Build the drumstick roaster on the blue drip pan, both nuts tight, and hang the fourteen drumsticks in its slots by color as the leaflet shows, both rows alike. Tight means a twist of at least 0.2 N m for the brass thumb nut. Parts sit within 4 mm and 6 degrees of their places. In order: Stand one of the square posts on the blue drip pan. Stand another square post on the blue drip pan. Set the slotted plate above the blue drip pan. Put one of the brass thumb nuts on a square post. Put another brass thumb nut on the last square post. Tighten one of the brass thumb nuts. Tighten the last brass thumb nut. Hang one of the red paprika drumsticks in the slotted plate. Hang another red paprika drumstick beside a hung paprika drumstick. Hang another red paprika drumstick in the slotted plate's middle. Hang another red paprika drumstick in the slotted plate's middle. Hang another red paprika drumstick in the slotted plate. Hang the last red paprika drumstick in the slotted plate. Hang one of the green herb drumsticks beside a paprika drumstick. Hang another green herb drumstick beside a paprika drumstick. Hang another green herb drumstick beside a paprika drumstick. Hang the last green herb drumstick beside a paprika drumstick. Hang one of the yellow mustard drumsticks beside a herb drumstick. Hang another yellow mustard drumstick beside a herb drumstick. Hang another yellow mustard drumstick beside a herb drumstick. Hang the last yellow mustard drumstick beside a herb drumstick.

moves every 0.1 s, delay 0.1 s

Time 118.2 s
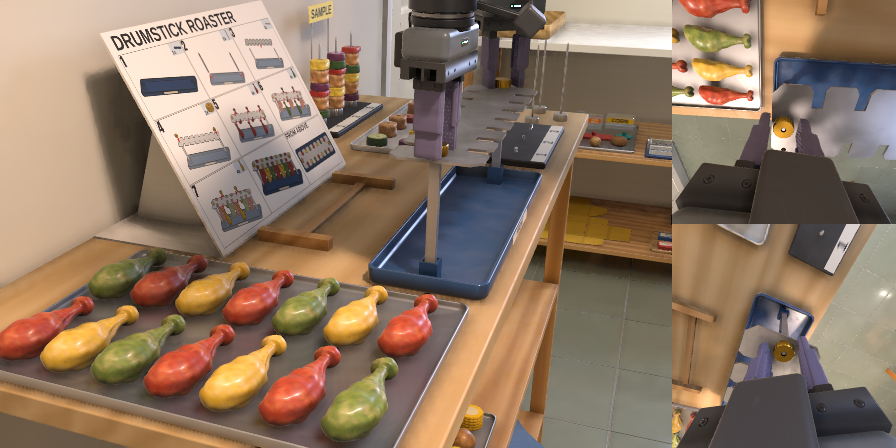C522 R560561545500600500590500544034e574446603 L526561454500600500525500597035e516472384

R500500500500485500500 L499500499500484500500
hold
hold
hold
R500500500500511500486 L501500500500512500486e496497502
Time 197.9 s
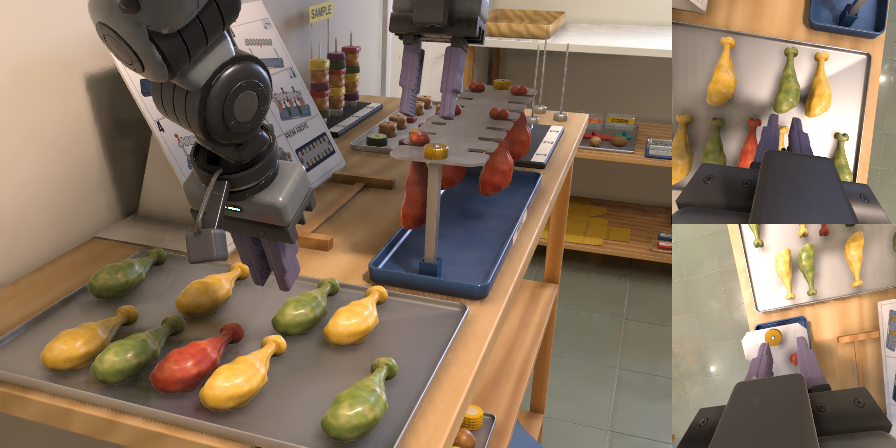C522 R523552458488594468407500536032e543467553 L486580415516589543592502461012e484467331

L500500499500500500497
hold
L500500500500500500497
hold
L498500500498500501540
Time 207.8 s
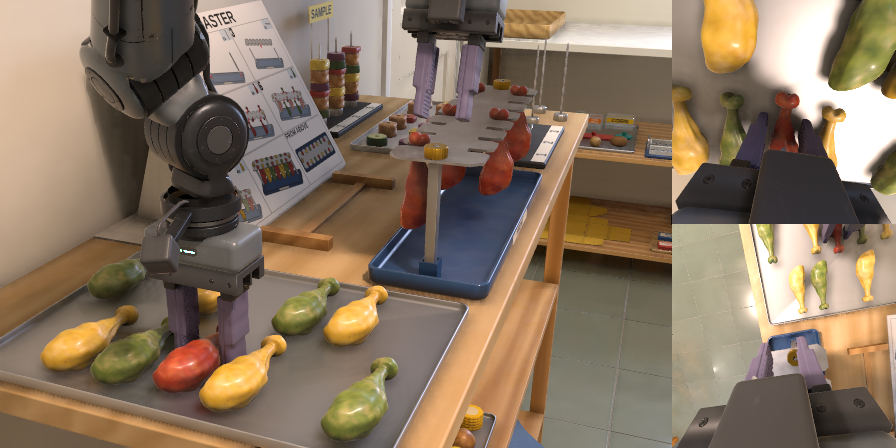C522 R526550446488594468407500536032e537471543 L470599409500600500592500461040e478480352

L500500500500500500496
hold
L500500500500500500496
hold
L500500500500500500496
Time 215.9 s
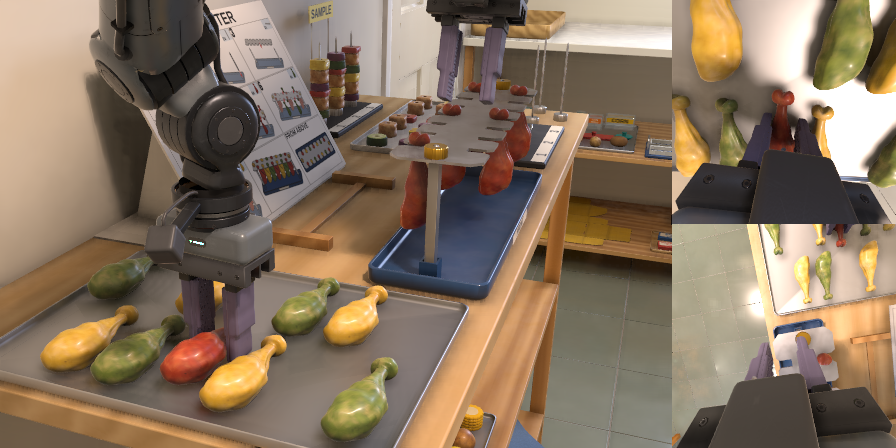C522 R532546450488594468407500536032e541471548 L472595410500600500589500454031e478479351

L500484500
L499483499e495490495
L499483499
L500484500
L501489500
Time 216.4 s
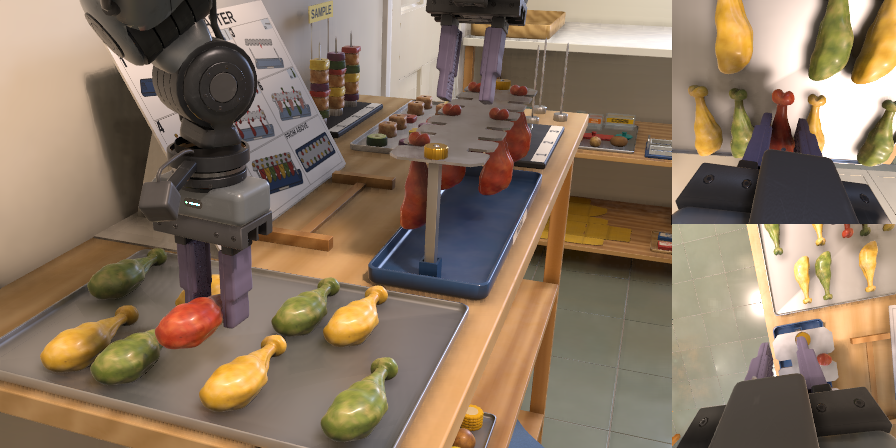C522 R532546450488594468407500536032e541470548 L472586410500600500589500454031e476474347

L500493501
hold
L500499500
hold
hold
R499500497 L505497503504499498500
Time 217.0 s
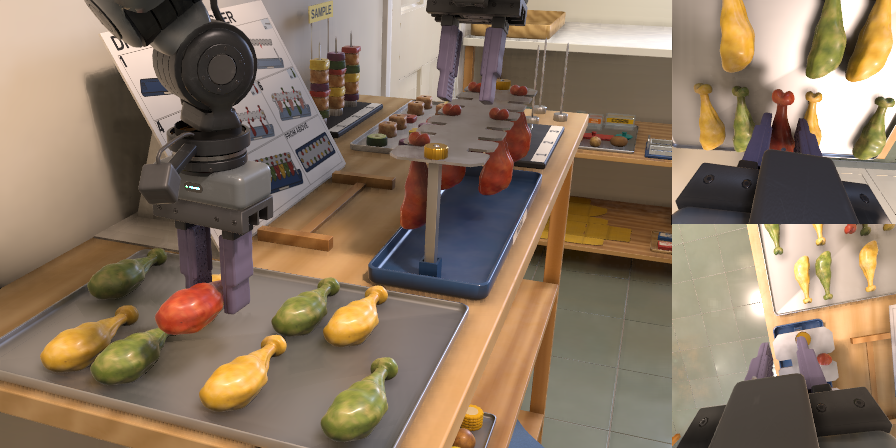C522 R532546450488594468407500536032e541470548 L473585410500600500589500454031e476473347

R498501494 L513495506510499496500
R496502490 L523492508518499493500
R495503487 L531489513525499490500
R494503485e488503485 L536485515529499489500
R494503485e488502485 L538483516531499488500
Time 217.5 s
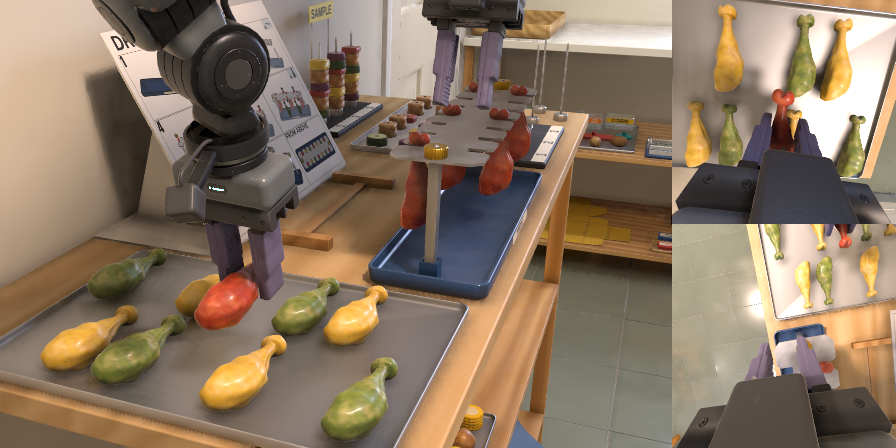C522 R530547445488594468407500536032e537472542 L484580415512594531590502457031e483468333

R494503485 L538481516532499488500
R494503486 L537480515532499488500
R495502489 L537480514532499487500
R497501491 L537480514532500487500
R497500492 L537479513531500487500
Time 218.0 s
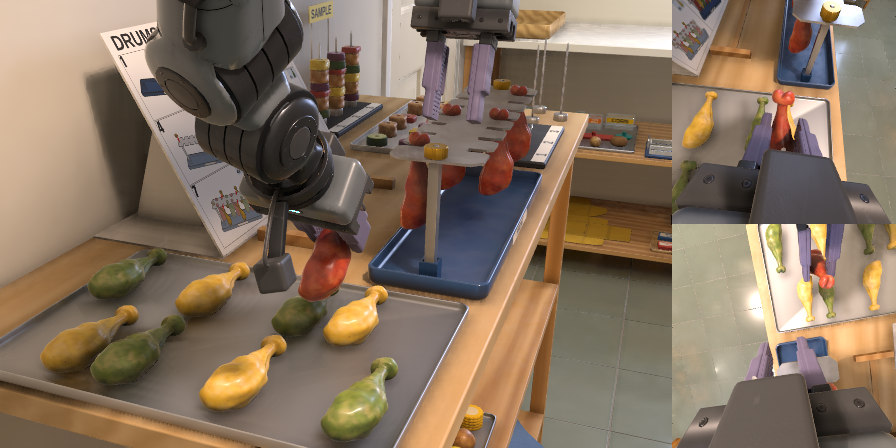C522 R527549438488594468407500536032e533474535 L507569424531550581592506461031e492469326

R497500493 L536479512530499487500
R497500493 L534480512529499488500
R498500493 L532482512526500489500
R497500493 L525487514519500492500
R497500494 L517492515511500495500
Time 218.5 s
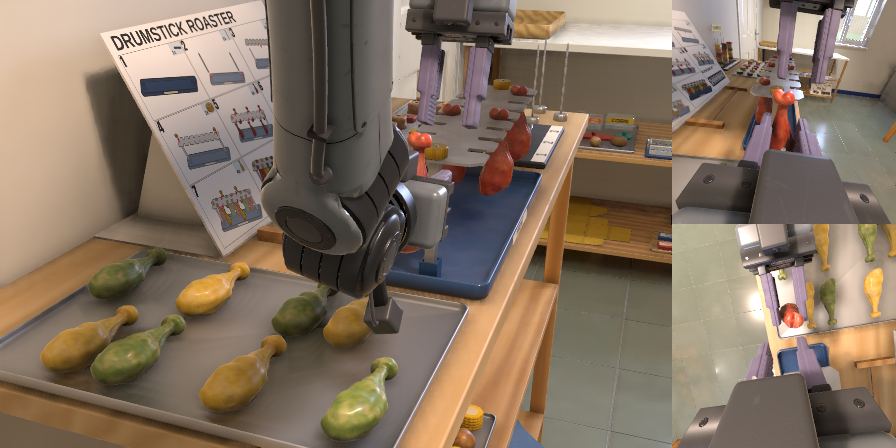C522 R526549433488594468407500536032e531475531 L524559431536499593593506465031e502483331

R498500496 L510496513505500498500
R498499497 L505499509
L502500504500500500500
R500500499
hold
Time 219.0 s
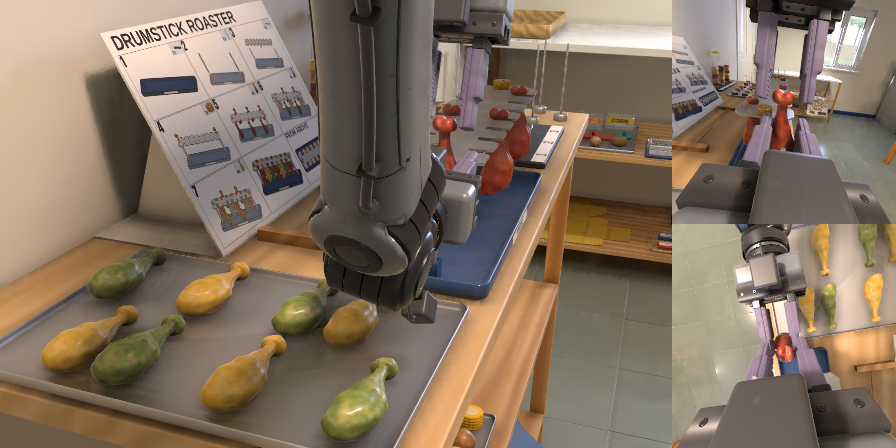C522 R525549432488594468407500536032e530475529 L527558436535494593593505465031e503486334

hold
R499499500500500500496
R499499501
R500499501500500500496
hold
R500500500500500501496
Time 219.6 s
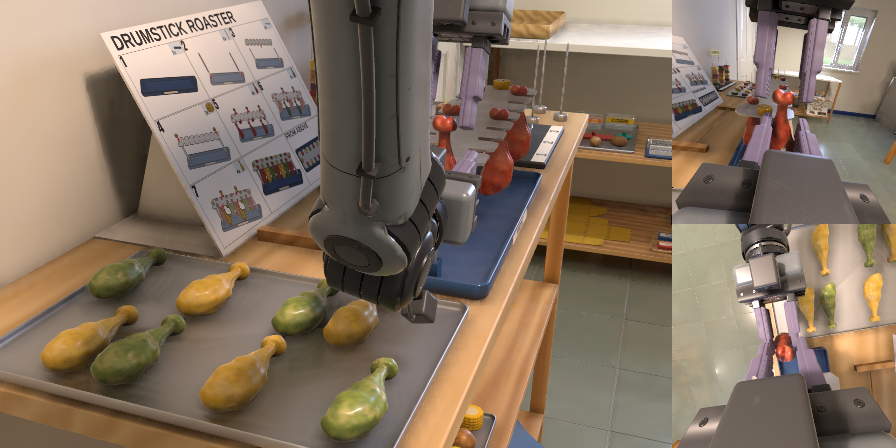C522 R525548432488594468407500536028e530475529 L527558436535494593593505465031e503486334

hold
hold
hold
R500500500500500499496
hold
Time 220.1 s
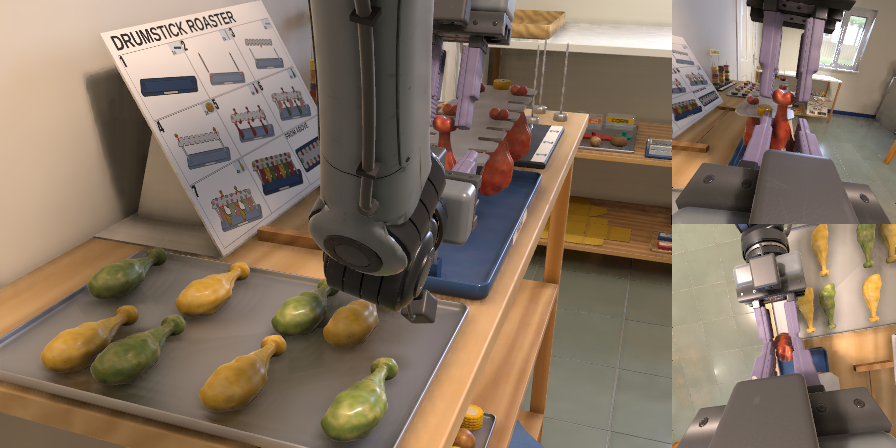C522 R525549432488594468407500536021e530475529 L527558436535494593593505465031e503486334

R500500500500500500496 L500500501500500500505
hold
R500500499500500500496
R499500499500500500505 L500500500500500500515
hold
hold
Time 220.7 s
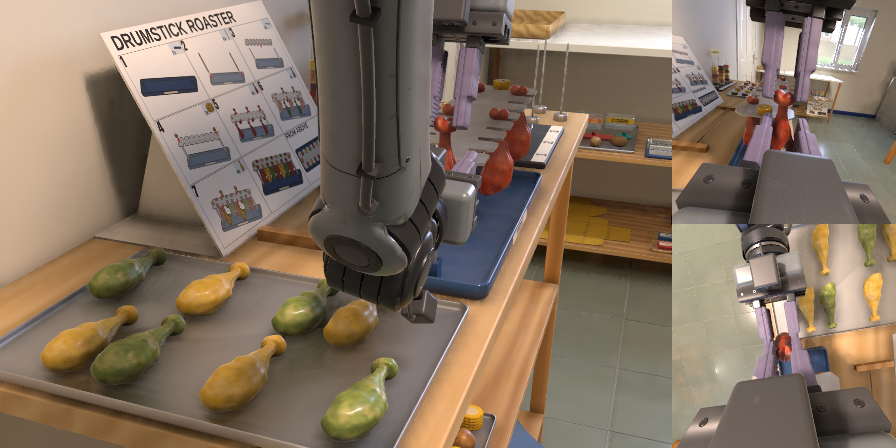C522 R525549432488594468407500536020e530475529 L527558436535494593593505465030e503486334

hold
hold
hold
L499500499
R501500502 L498500495
R502500504 L495501491
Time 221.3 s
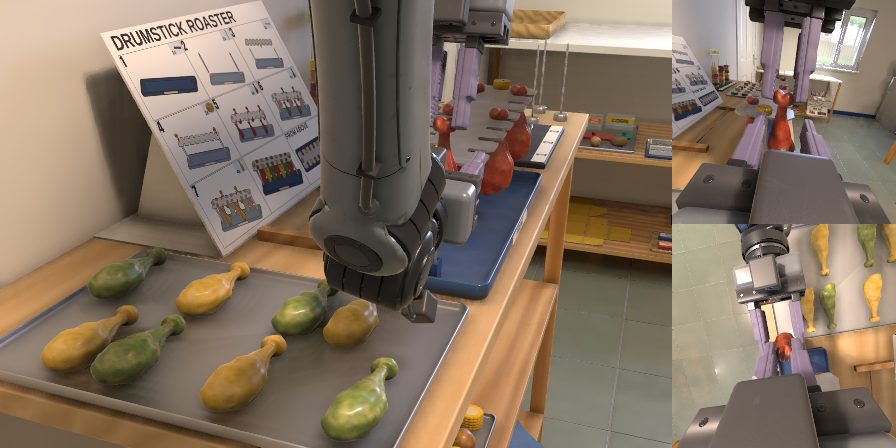C522 R525549433488594468407500536020e530475530 L527558435536494593593505465045e503486333

R503500506 L489503487498500501500e493492496
R504500509 L482505487494501502500
R507501510 L470508496487501504500
R512502509 L461512507480502505500
R518504507 L454515515476502507500
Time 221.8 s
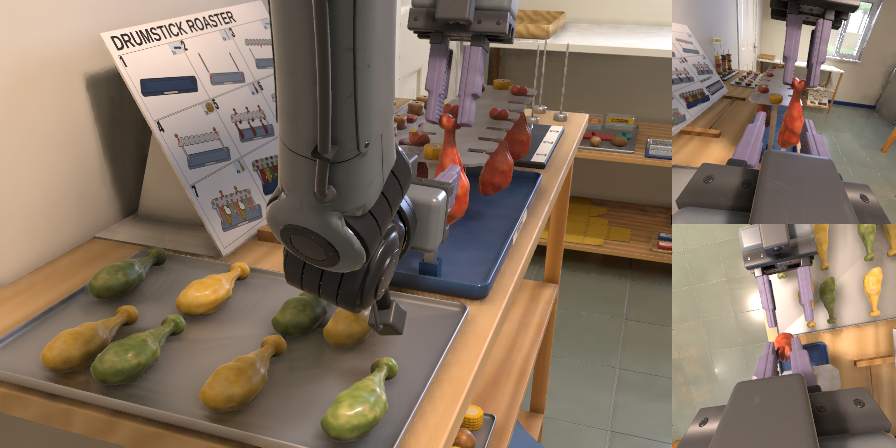C522 R529549437488594468407500536020e533475534 L514562432537514592593503462045e496479331

R522506506e509504508 L451516519473503508500
R525507506e510505508 L450516519472503508500
R524507506e512507508 L449515518473503508500
R522508509e514506512 L449515517472503507500
R518509512e516503516 L449515518472503507500
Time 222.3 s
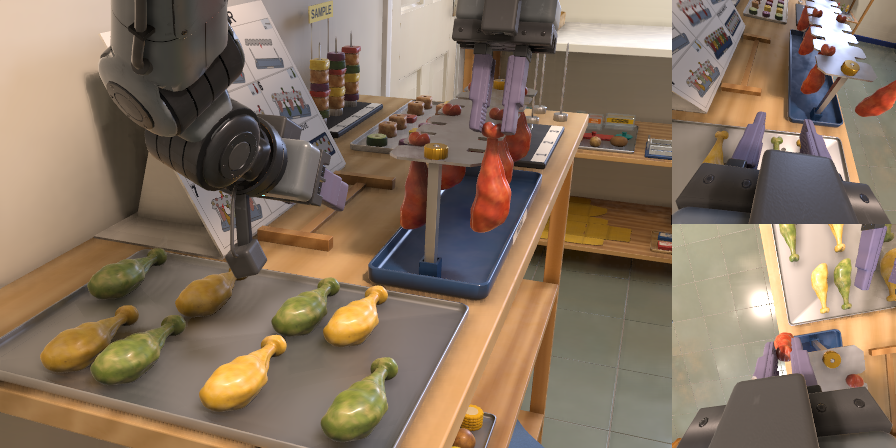C522 R542553441488594468407500536020e540478539 L486571442536562569591495458045e479474342

R514511517e518499520 L448514518472503508500
R510511520 L448514517472503508500
R505509520 L449514517472503507500
R502507517 L450512516473503507500
R500504512 L457510513476502506500e487491580
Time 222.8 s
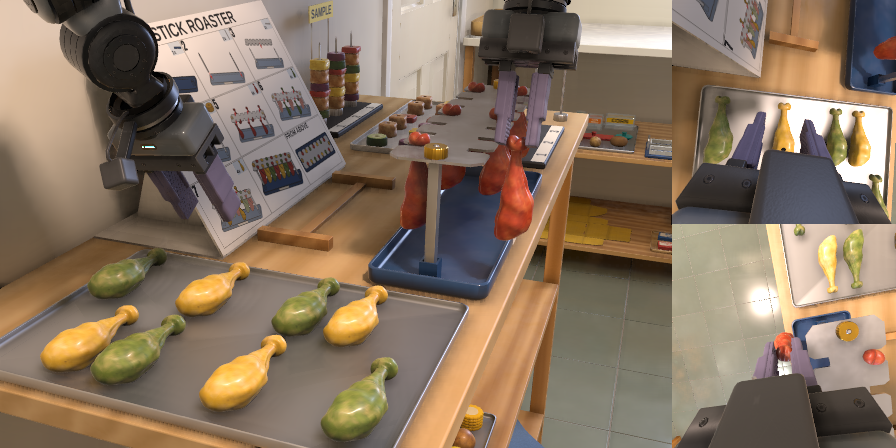C522 R546558450488594468407500536020e549477549 L457578451528592526590485458045e464472377

R498502508 L465510510480502505500e495488579
R497501506 L470509509483502505500e505490577
R497500506 L479509508487501504500e513496564
R497500505 L489510505492501502500e518503548
R498500503 L494513499494501501500e524509543
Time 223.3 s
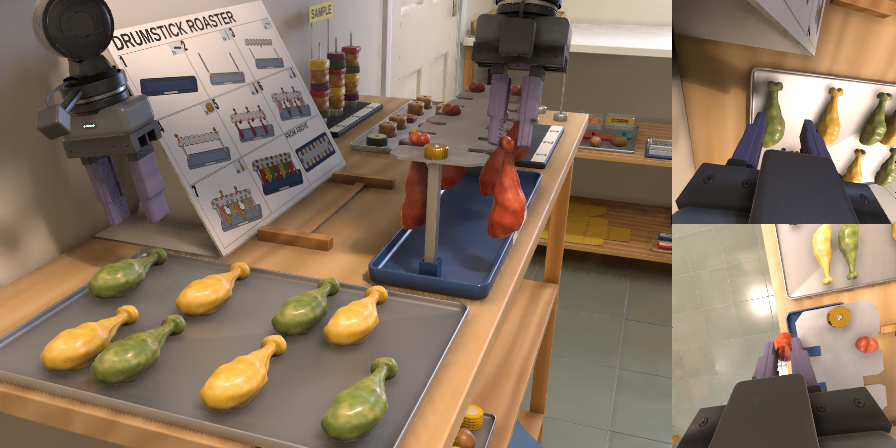C522 R545559454488594468407500536020e550475553 L443582455521598499590480461045e468469414

R498500503 L494514499494500501500e536515547
R498500504 L494510505497500502500e533515536
R498500504 L497508507e517509514
L499508500e505505501
Le501502499
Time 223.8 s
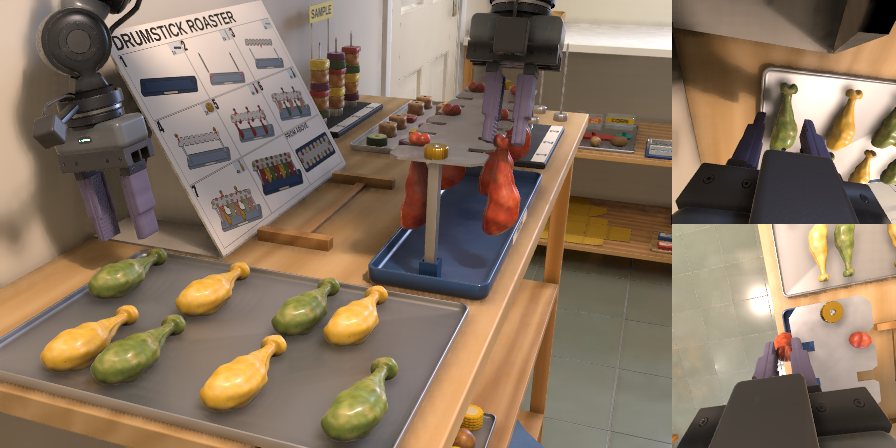C522 R543559456488594468407500536020e551473554 L440588456520598493590479461045e479474427

R500500500 L501502500
hold
hold
hold
R499500500 L502504497500500502496e490496491
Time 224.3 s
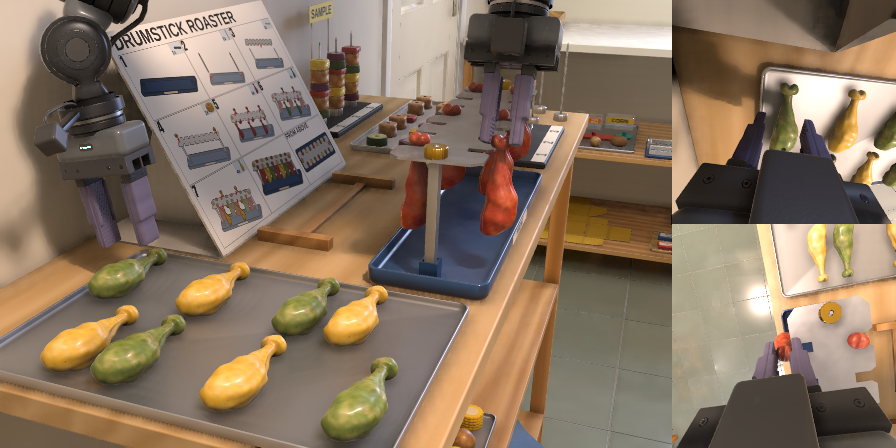C522 R543559456488594468407500536020e551473554 L440589455519598493590480461045e480475427

R497500501 L504506497501501504500
R494500501 L503506498503501508496
R491500503 L503507499504501511500
R489500503 L502508499504500511500
R489501505 L503510500504500508500
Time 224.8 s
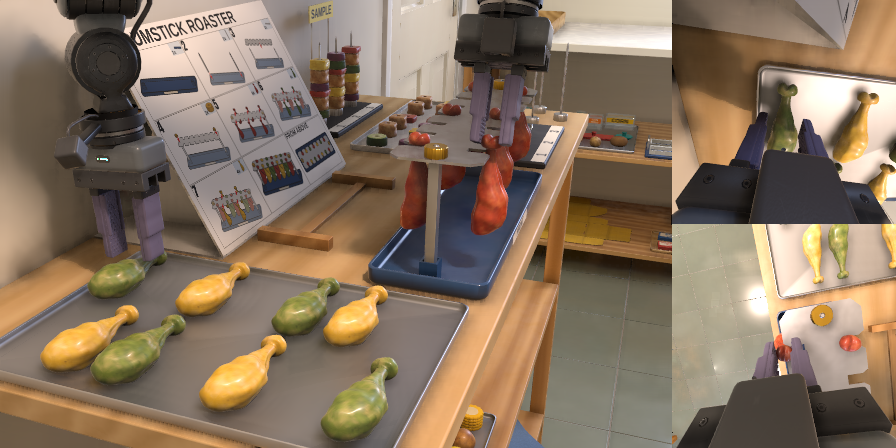C522 R540559457488594468407500536020e550472554 L442593454504600498591496460041e468472410

R489502505 L502512500
R492502503 L500512499501500501500
R496502502 L501509501
L500506499
hold
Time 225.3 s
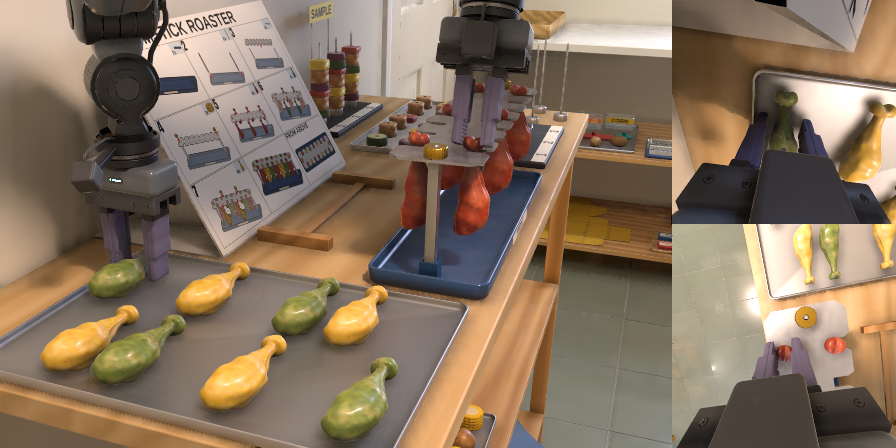C522 R536561458488594468407500536020e550471555 L443598454500600500591500459041e470475410

R500500500
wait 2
R500500500500500500512 L500500500500500500496
hold
L500500500500500500496
hold
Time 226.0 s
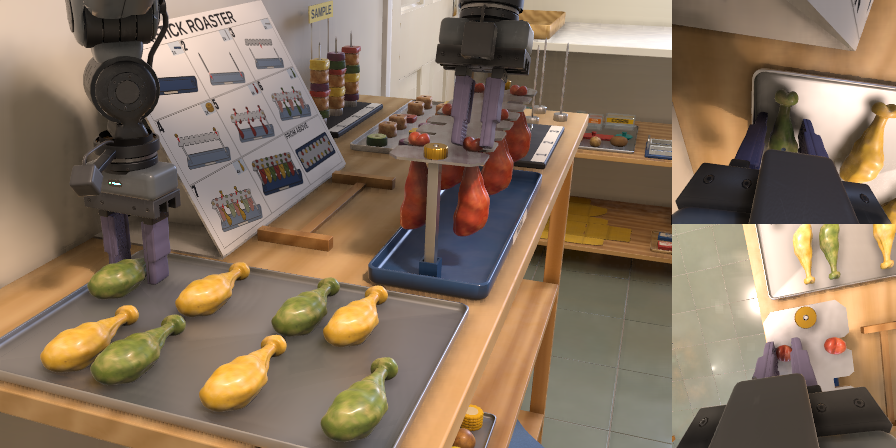C522 R536561458488594468407500536032e550472554 L443598454500600500591500459037e470475410

L500500500500500500496
hold
L500500500500500500496
hold
L500499500500500500496
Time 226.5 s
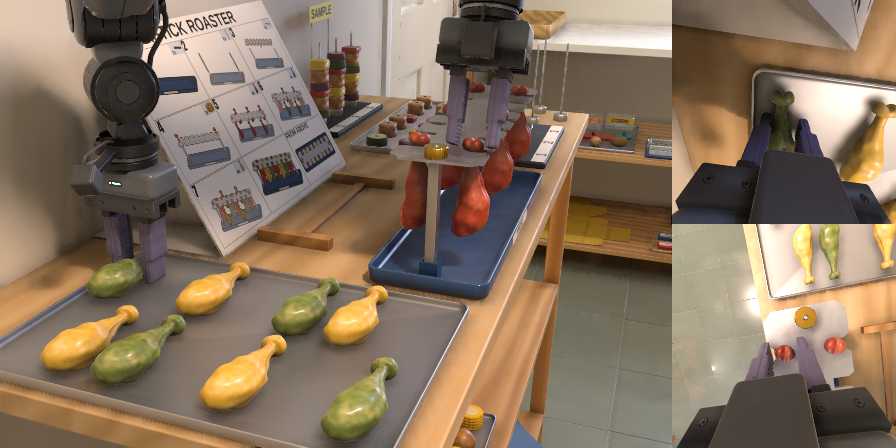C522 R536561459488594468407500536032e550472555 L443598454500600500591500459032e470475410

R500498500e497497500 L500495500500500500505
R500495500e496495501 L500489500
R500490500 L502480500501500500500
R499487499 L506474499504500498500
R495487498 L515475497511500495500
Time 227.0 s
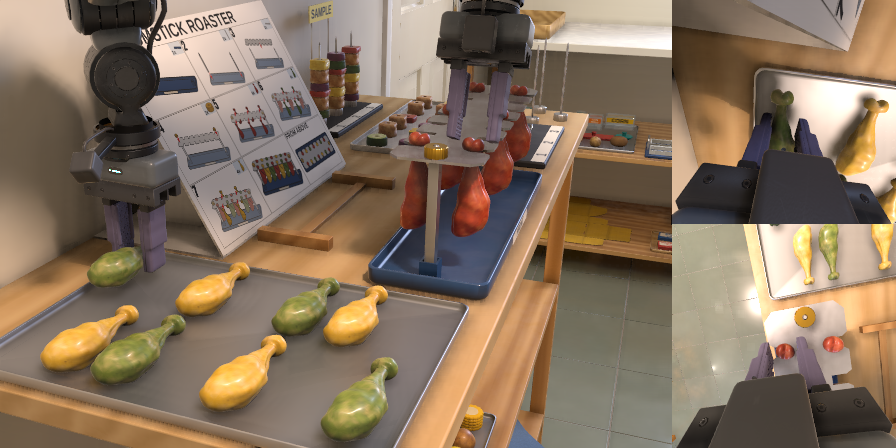C522 R536557459488594468407500536032e548469555 L444590454501600503591500459032e464469402

R490489497 L524479496519500492500
R483492496 L533482495524500490500
R475494495 L538483495528500489500
R472495494 L538483495530500489500
R471495494 L538482493530500489500
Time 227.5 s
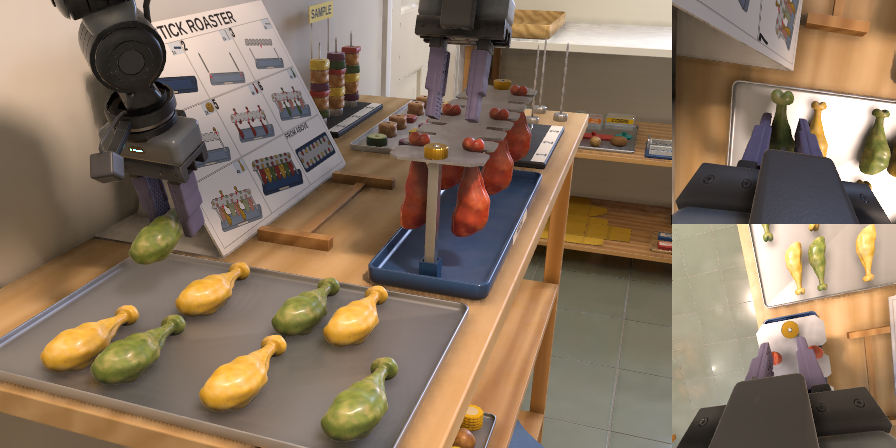C522 R527552456488594468407500536032e541466551 L460581452516590541592502460032e464468366

R471495494e483492490 L538481494529500489500
R471496494e483492489 L538481493529501489500
R470496494e484493489 L538481492530501489500
R471496494 L538480491530500488500
R475496493 L537479490530500489500
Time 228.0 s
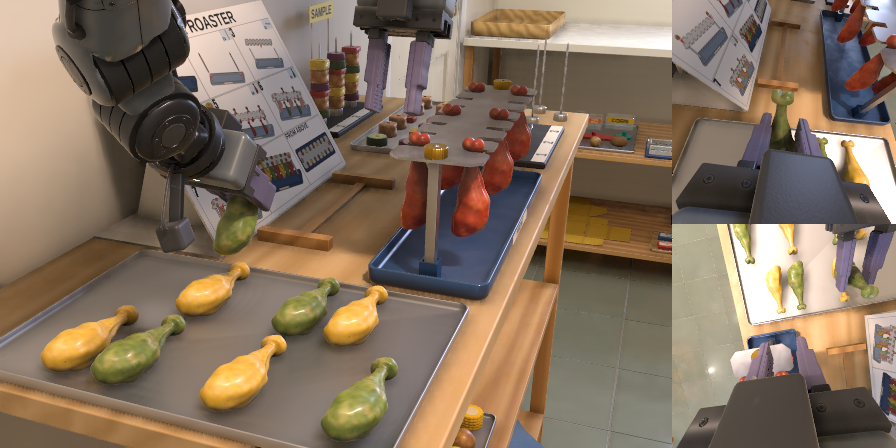C522 R509550453488594468407500536032e532463545 L482569448532545583592505462032e476473346

R478496492 L536479490529500489500
R485498490 L534481491527500490505
R490499489 L532483494524500491500
R494500488 L525489501517500493500
R496500489 L517494507510500496500
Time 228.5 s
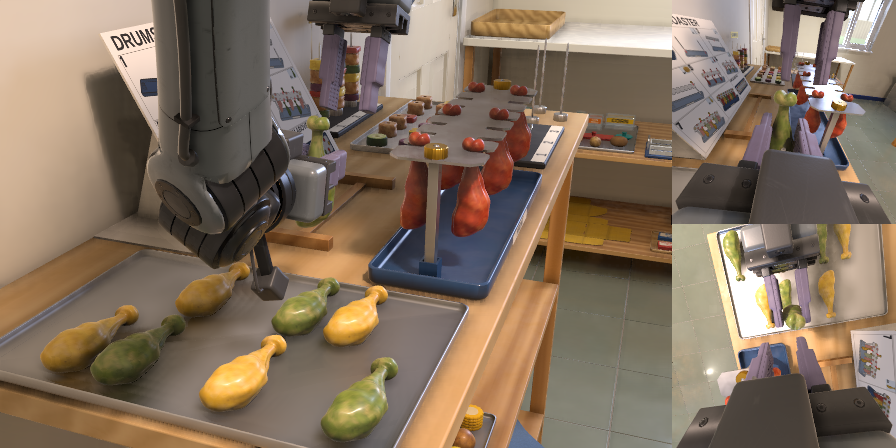C522 R501549447488594468407500536032e527462539 L499559444536500593593506464031e489485344

R497500492 L510497510
R498500495 L505500508
L502500504500500500500
R499500499
hold
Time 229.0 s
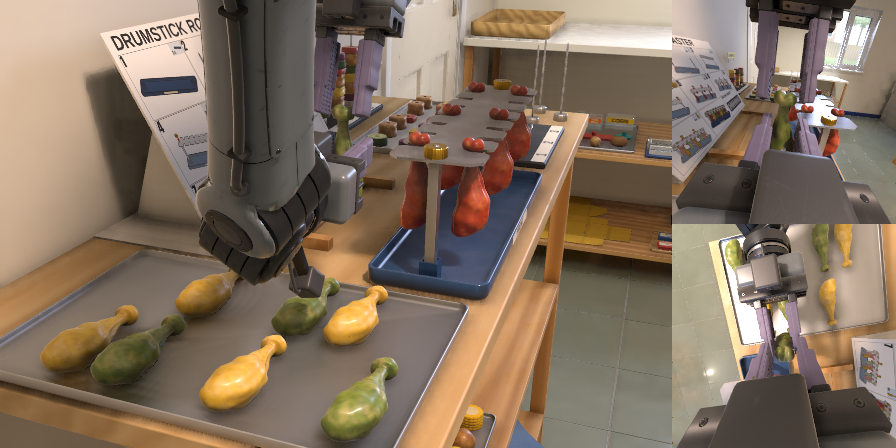C522 R500549444488594468407500536032e526463536 L502558448536494593593506465031e491488346

hold
R501500501500500500496
R502501501
R502501501500500500496
R500500500500500500496
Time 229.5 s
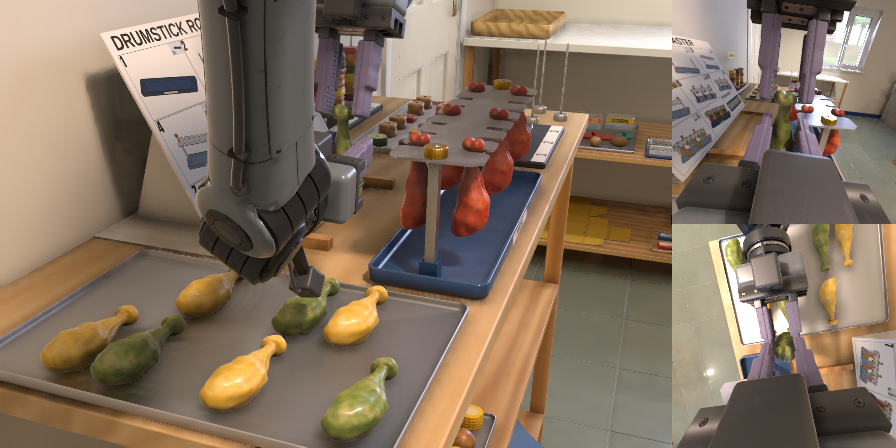C522 R501549444488594468407500536028e526463536 L502558448536494593593506465031e491488346

hold
R500500500500500500496 L500500500
hold
R500500500500500500496
hold
